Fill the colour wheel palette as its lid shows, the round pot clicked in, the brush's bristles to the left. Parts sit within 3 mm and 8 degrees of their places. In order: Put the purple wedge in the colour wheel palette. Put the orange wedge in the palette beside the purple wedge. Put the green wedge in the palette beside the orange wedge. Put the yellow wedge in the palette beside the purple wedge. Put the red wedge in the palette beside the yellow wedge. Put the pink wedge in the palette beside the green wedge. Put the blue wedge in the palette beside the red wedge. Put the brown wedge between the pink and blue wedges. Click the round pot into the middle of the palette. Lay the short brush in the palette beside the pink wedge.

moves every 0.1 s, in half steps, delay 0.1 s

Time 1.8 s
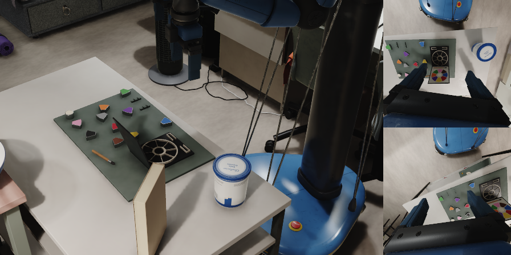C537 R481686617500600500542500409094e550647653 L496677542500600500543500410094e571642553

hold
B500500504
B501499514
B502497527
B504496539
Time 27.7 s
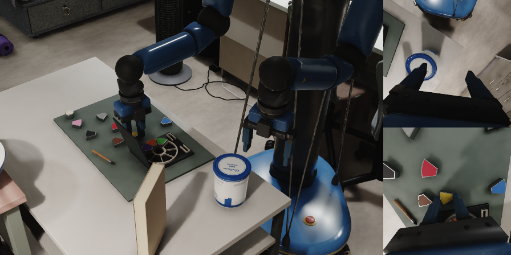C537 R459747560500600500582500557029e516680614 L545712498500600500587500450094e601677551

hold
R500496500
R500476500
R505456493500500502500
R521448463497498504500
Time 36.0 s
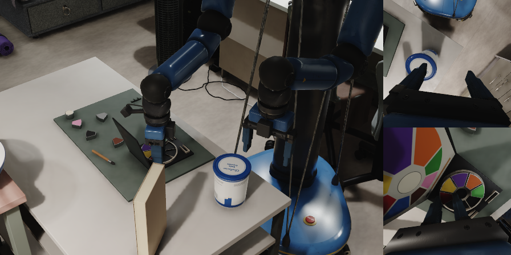C537 R478745534500600500515500599029e516678603 L546712498500600500587500450094e601677551

R495460507500504500513
R477452533500514500500
R459456563500528500500
R442474583500544500500
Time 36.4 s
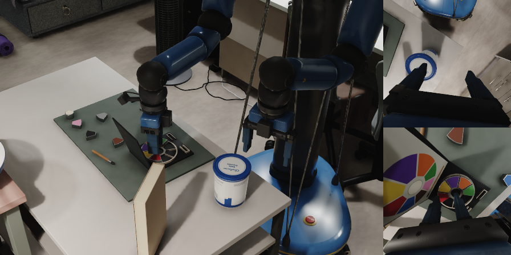C537 R474737539500600500523500597033e517679606 L546712498500600500587500450094e601677551

R426492591500556500500
R413500583502562500500
R401500569502566500500
R391500555502566500500
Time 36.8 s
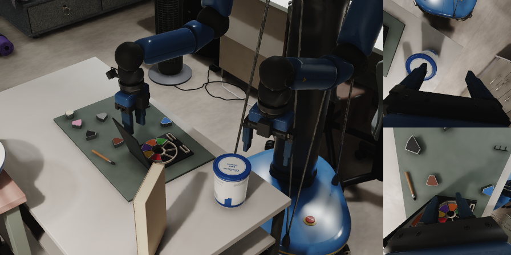C537 R454735559501600500567500574042e514680612 L546712499500600500587500450094e601677551

R385500544502566500500
R383500540502566502500
R383500540500564502500
R389506539500558502500
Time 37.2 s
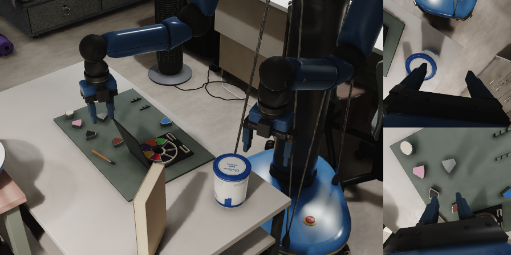C537 R432735567500600500592500539042e502676609 L546712498500600500587500450094e601677551

R402516535502546500500
R436528521502530500500
R469534508500514502500
R490522503500504502500
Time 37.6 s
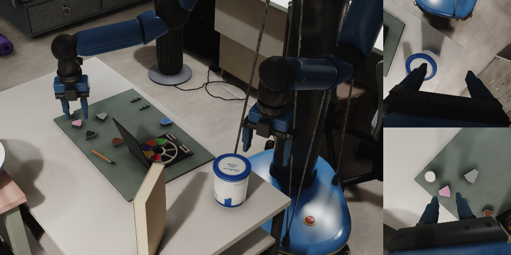C537 R414740574501600500600499509042e486669606 L545712498500600500587500450094e601677551

R500506500
R502500498500500502500
hold
R500500500
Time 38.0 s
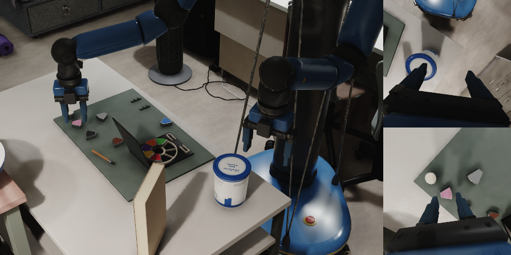C537 R414742574500600500600500509042e485668606 L546712498500600500587500450094e601677551

R500510500
R500522500
R500522498
R500516500500500500482
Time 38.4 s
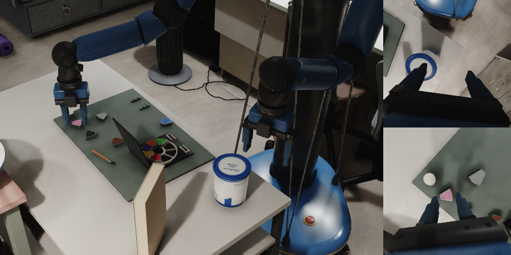C537 R414745574500600500600500509042e485668606 L546712498500600500587500450094e601677551

R500510500
hold
hold
hold
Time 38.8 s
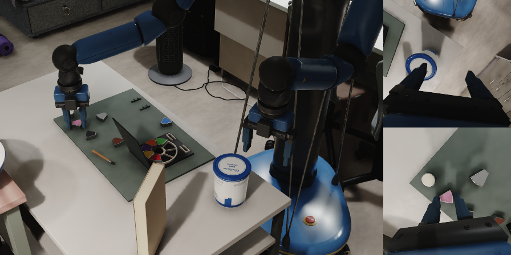C537 R414747574500600500600500509029e484667605 L545712498500600500587500450094e601677551

hold
R500496500
R500478500
R506458499
R532448488500496500500
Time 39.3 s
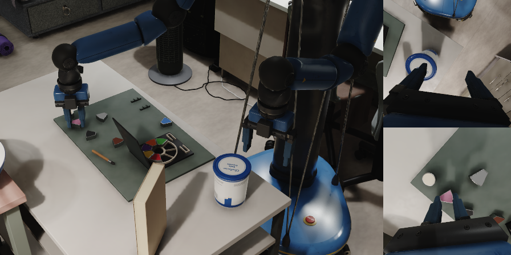C537 R414745574500600500600500509029e484668606 L545712498500600500587500450094e601677551

R564448475500490500500
R592466467500484500500
R607488459500478500500
R613500456500474498500
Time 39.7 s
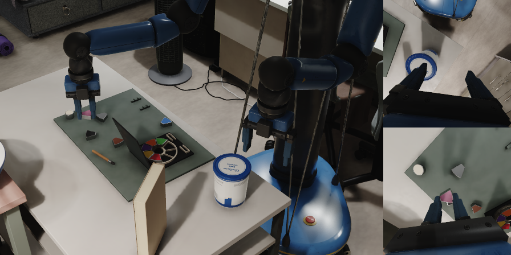C537 R426735569499600500599501516029e496674608 L545712498500600500587500450094e601677551

R615502456500472498500
R615500458500470498500
R613500458500470498500
R613502458500472498500
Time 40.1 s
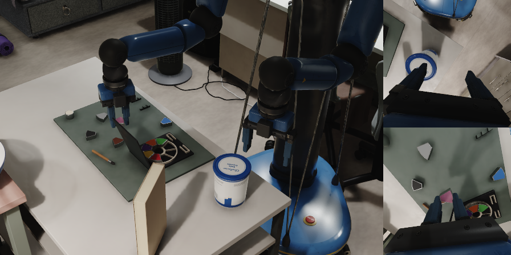C537 R451735559499600500593500536029e512679611 L545712498500600500587500450094e601677551

R613502458498472500500
R609508459498474500500
R596514463500480498500
R564526475500488498500
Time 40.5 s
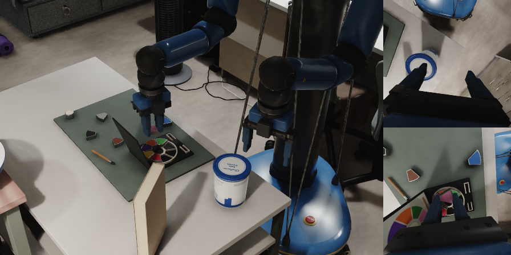C537 R476736550499600500584501554029e522681616 L546712498500600500587500450094e601677551

R534534487498494498500
R513524494
R502508498500498500500
hold
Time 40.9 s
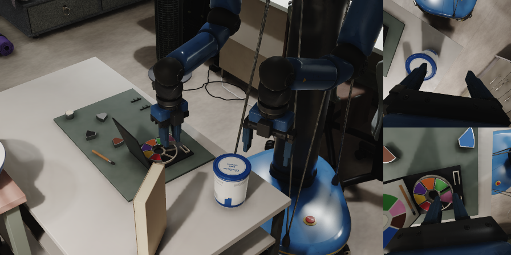C537 R485741547500600500580500559029e524681617 L546712498500600500587500450094e601677551

hold
R500506498
R498514498
R498514500
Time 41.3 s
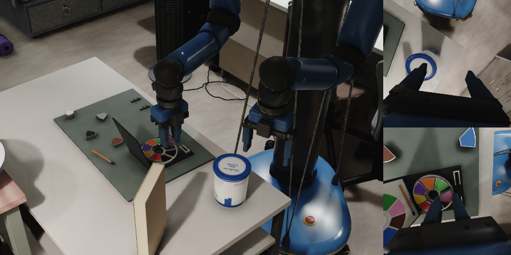C537 R485742546500600500580500560029e524681616 L546712498500600500587500450094e601677551

R500512500
R500512500
R500510500
hold
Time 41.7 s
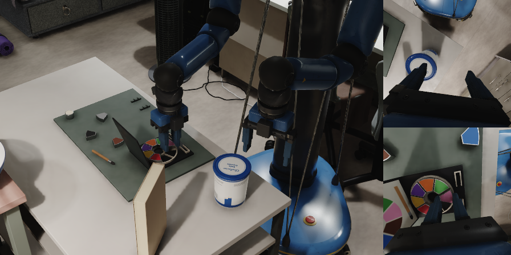C537 R485745546500600500580500560029e524681616 L546712498500600500587500450094e601677551

hold
R500500500500500500510
R500500500500500500504
R500498500
R500482500
R499462506500500500505
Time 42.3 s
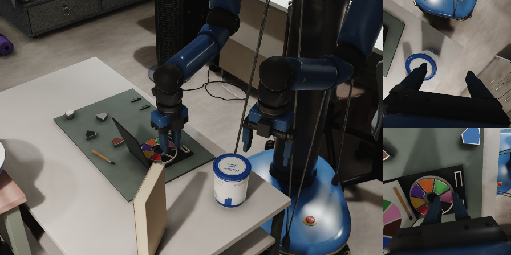C537 R485745546500600500580500560039e524681616 L546712498500600500587500450094e601677551

R495454534500496500500
R489456565500492500500
R485472591500490500500
R483492607500490500500
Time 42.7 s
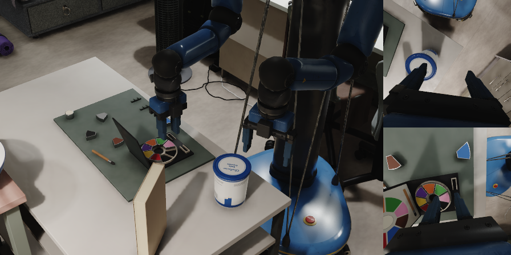C537 R484736553500600500578500562042e526682621 L546712498500600500587500450094e601677551

R483508605500488500500
R485520591500488500500
R490530559502492500500
R496536528
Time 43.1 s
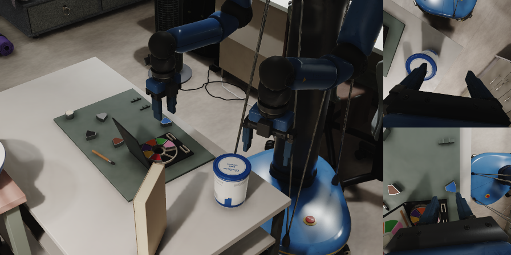C537 R480737575500600499573500569042e536681633 L546712499500600500587500450094e601677551

R499524510
hold
hold
hold
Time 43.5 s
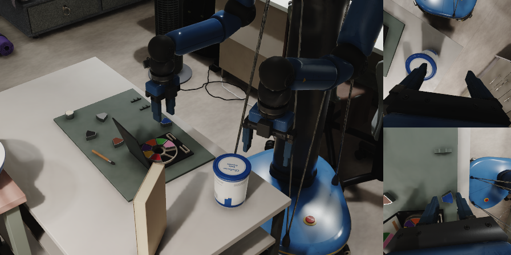C537 R479742579500600500572500570042e537681634 L545712498500600500587500450094e601677551

R500512500500498502500
R500522498
R500522500
R500516500500500500482
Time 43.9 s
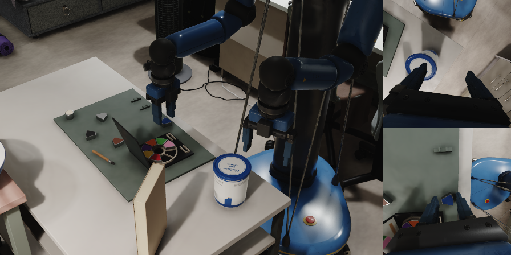C537 R479745579499600500571500570042e537681634 L546712498500600500587500450094e601677551

R500510500
hold
hold
hold
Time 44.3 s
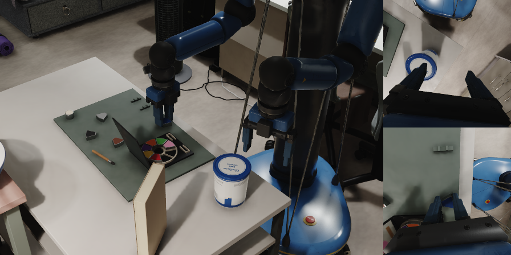C537 R479747579499600500571500570029e537681634 L546712498500600500587500450094e601677551

hold
R500496500
R500480500
R500462498500502500500
R502454484500512500500
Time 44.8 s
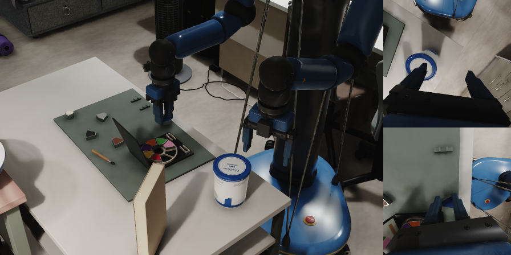C537 R479744579499600500571500570029e537681634 L545712498500600500587500450094e601677551

R505454468500528500500
R505466452500550498500
R506482440500570498500
R507492436500580500500
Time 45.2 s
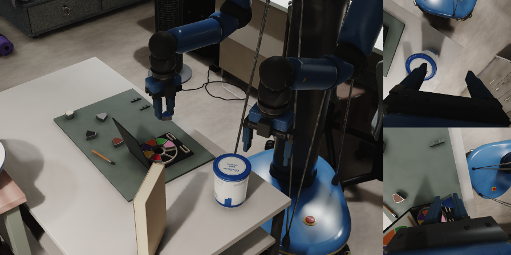C537 R480736571500600500588500547029e534682631 L546712498500600500587500450094e601677551

R507498436498586500500
R505500434498588500500
R507498434498588500500
R507498436498588500500
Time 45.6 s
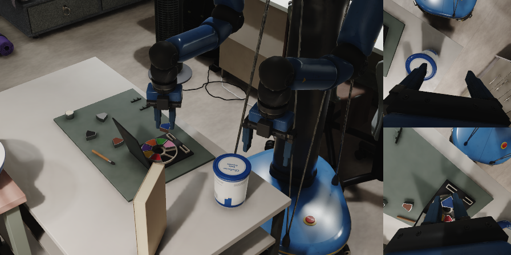C537 R482735556500600500599500483029e527682623 L546712498500600500587500450094e601677551

R507502436500586500500
R507506436500576500500
R506512440498562500500
R504524456498542500500
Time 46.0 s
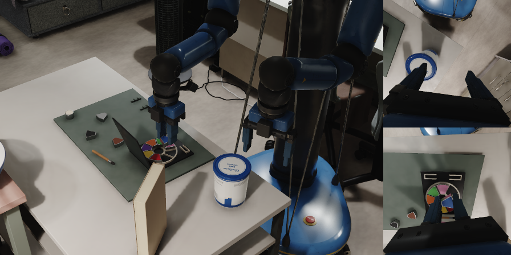C537 R483736542499600500571501430029e522681613 L546712498500600500587500450094e601677551

R501530476500522500500
R501520492
hold
hold
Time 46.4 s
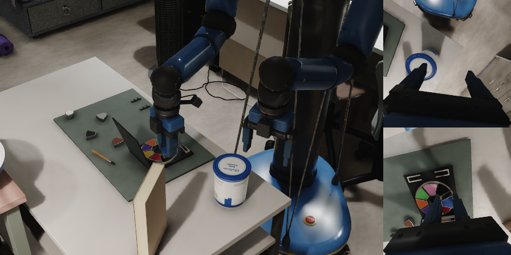C537 R484741537500600500560501420029e520680608 L545712498500600500587500450094e601677551

hold
R498506500
R496514497
R498516498498500500500
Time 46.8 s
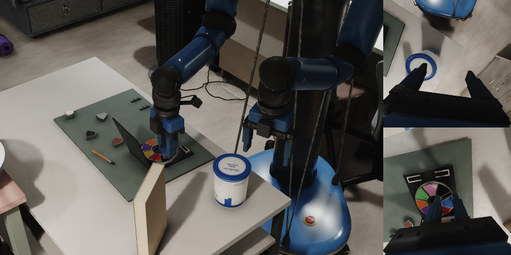C537 R484742537500600500560500420029e520680608 L546712498500600500587500450094e601677551

R500514500
R500510502
R500508500
hold
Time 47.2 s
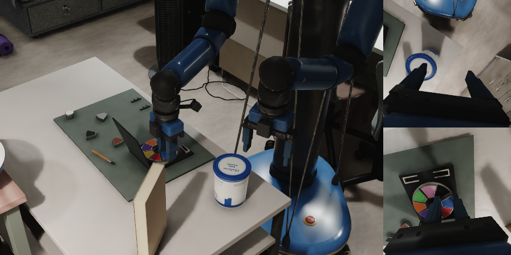C537 R483745537500600499560500420029e520680608 L546712498500600500587500450094e601677551

hold
R500500500
hold
R500500500500500500510
R500500500500500500504
R500496500
R500480500
R495464503498500502513
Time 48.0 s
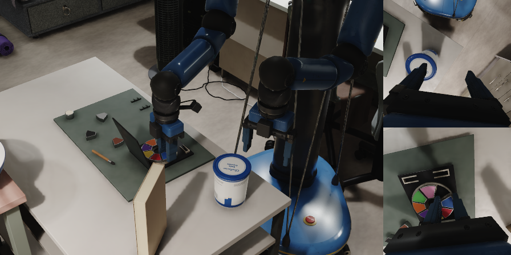C537 R483745537500600500560500420029e520680608 L546712498500600500587500450094e601677551

R473454522495498507500
R446456541490496517500
R423472558483494522500
R410488566478494527500
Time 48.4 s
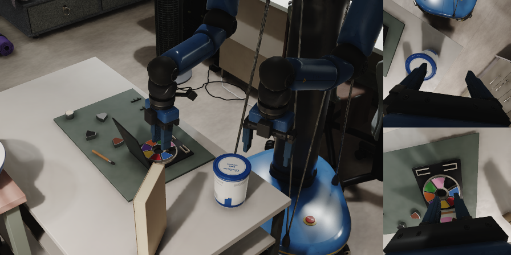C537 R477736541493600495561500421039e522681613 L546712498500600500587500450094e601677551

R404496567478494529500
R403500559478492529500
R408504525478492527500
R419508490480494525500
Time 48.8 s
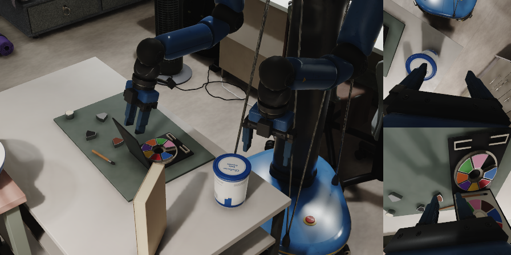C537 R456735555475594477566499425042e528682625 L546712499500600500587500450094e601677551

R448522480485496518500
R478534487493498509500
R495524493
R501506496498500502500
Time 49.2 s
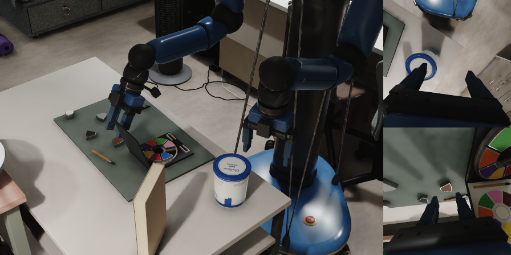C537 R445739553464587466568500427042e527682624 L545712498500600500587500450094e601677551

hold
R500500500
R498502500
R498512500
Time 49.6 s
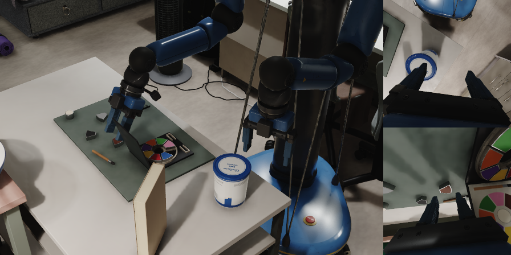C537 R445740553463586466568500427042e527682624 L546712498500600500587500450094e601677551

R500522500
R502522500
R500516500500502500482
R500510500
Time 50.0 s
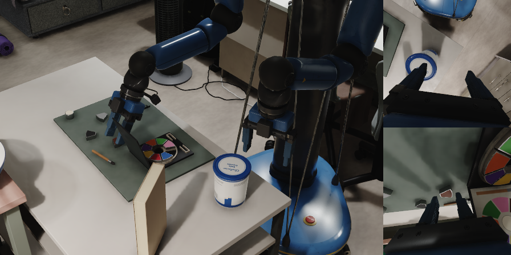C537 R444744553463586466568500427042e527682624 L546712498500600500587500450094e601677551

hold
hold
hold
hold
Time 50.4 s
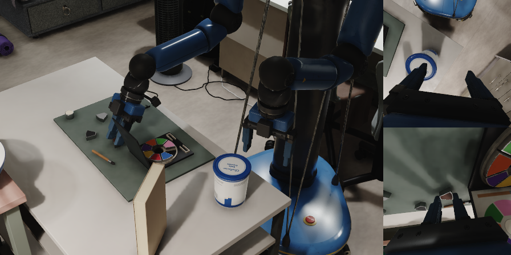C537 R444745553463587466568500426029e526682623 L546712498500600500587500450094e601677551

R500496500
R500480500
R504462503500498500500
R520452519500488500500
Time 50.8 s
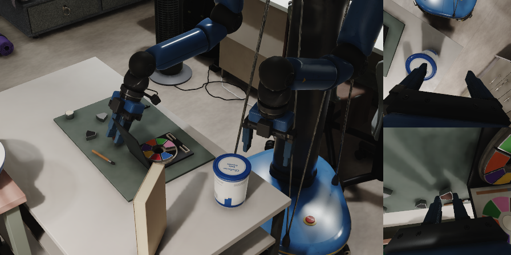C537 R444742553463587466568500426029e526682624 L545712498500600500587500450094e601677551

R540450528500478500500
R574468506500466500500
R600488476500456500500
R608500453500452500500
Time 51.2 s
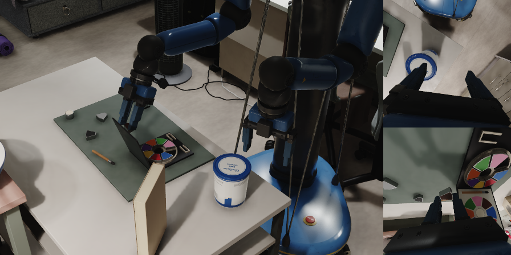C537 R457734555471587459581500442029e534682629 L546712499500600500587500450094e601677551

R603502442500450500500
R597506441500450500500
R588512450500456500500
R561524466498470498500
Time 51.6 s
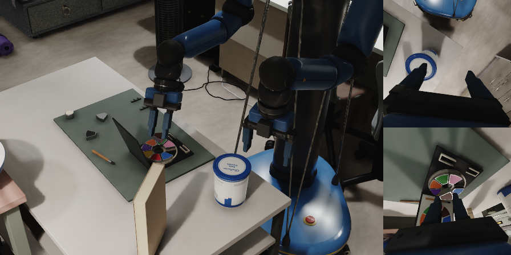C537 R479735543487587452597501475029e536681634 L546712498500600500587500450094e601677551

R531530482498484498500
R511520492
R505506497500498500500
R500500500
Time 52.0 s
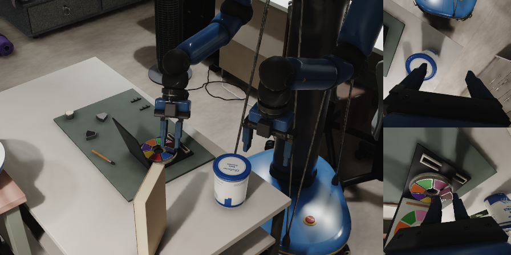C537 R485740539493586450599500485029e535681634 L546712498500600500587500450094e601677551

hold
R500500500
R500506500
R498514498500502500500
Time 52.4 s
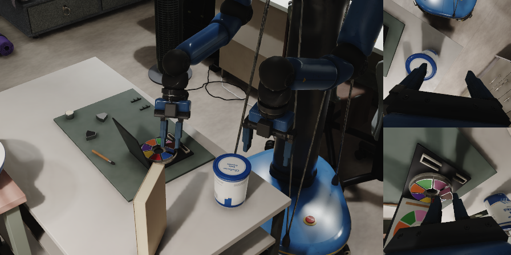C537 R485740539493587450599500486029e535681634 L546712498500600500587500450094e601677551

R498514498
R500512500
R500512500
R500508500
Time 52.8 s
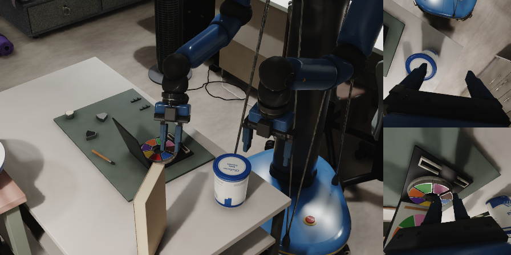C537 R485743539492587450599500485029e534681634 L546712498500600500587500450094e601677551

R500504500
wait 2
R500500500500500500510
R500500500500500500504
R500490500
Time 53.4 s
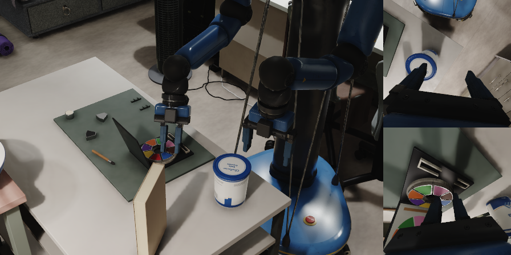C537 R485744539492587450599500485029e534681634 L546712498500600500587500450094e601677551

R498470502
R478456513502508498510
R445458531506522499500
R417470547510538497500
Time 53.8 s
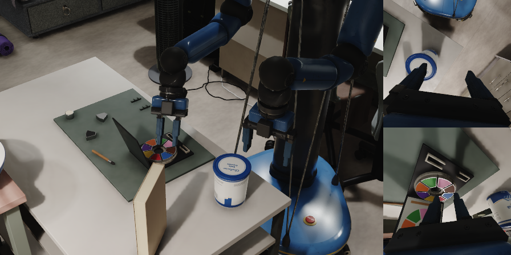C537 R479736543489588453597500477033e535681633 L546712498500600500587500450094e601677551

R399488558515554494500
R390500565520566491500
R389504567520574489500
R391502567518578486500
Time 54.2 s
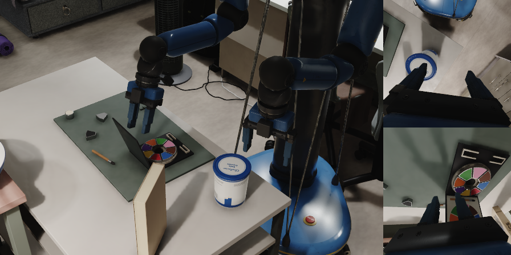C537 R459735554479593469581499441039e531682628 L546712498500600500587500450094e601677551

R395500568517578482500
R395500568513578480500
R396502566511578479500
R398502564507578479500
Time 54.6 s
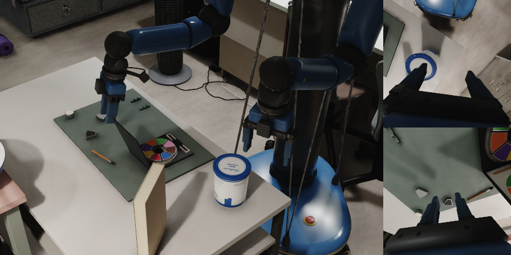C537 R436735569481598492534499406039e517681618 L546712498500600500587500450094e601677551

R400500563503576478500
R403502559501568480500
R410508554498556484500
R430518540499538490500
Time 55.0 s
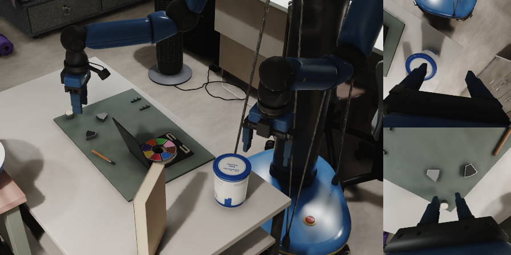C537 R414736582496600500480500402039e493673611 L545712498500600500587500450094e601677551

R460528523499520496500
R484526510500510500500
R497514504
hold
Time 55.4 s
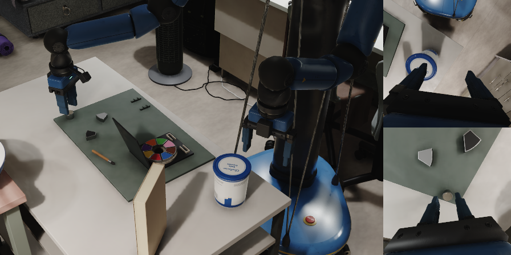C537 R406741587500600500465500406039e481667610 L545712498500600500587500450094e601677551

R500498498500498500500
hold
R500500500
R500506500
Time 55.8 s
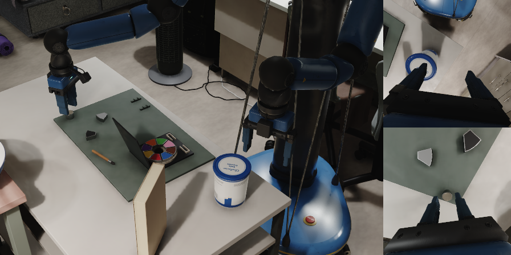C537 R406741587500600500466500406039e480666610 L546712498500600500587500450094e601677551

R500514500
R500516500
R500514500
R498510500498500500475
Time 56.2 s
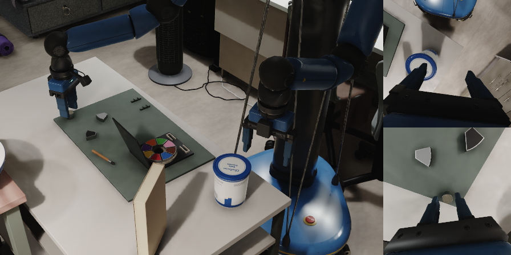C537 R406744587500600500466500406039e480666610 L546712498500600500587500450094e601677551

hold
hold
hold
R502500500
